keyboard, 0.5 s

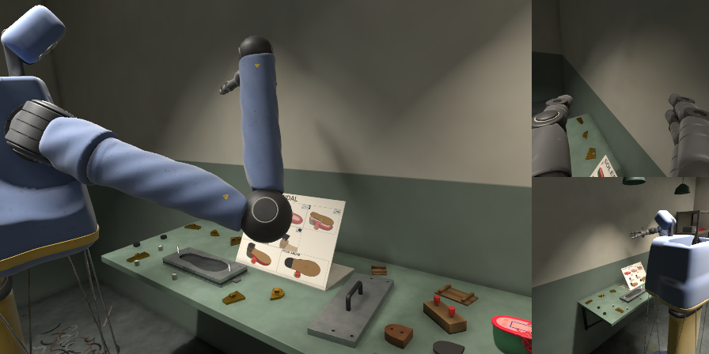R -56 -59 1362, -14 17 98, 98 -15 16, 152, tips 0 -92 177, 15 90 178, -15 90 178. Base. Camera 620, -2 20 98, 100 8 0

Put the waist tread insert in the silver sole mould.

B -64 121 2.7
